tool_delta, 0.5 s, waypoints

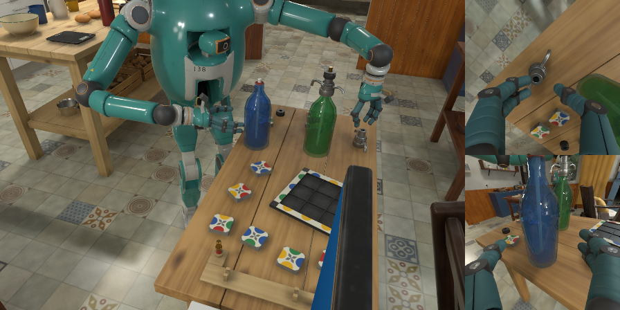R 8 583 1022, 95 18 24, 25 0 -97, 116, tips 0 -68 145, 12 66 147, -12 66 146. L 460 602 1037, 0 100 0, -88 0 -48, 35, tips 0 27 145, 12 -26 147, -12 -26 147. Base. Camera 708, 0 59 81, 100 -1 0

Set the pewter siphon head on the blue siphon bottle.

R500500500500500500501t500501500i500500500m500500500 L499491527500500500499t500499500i500501500m500501500 B500500500
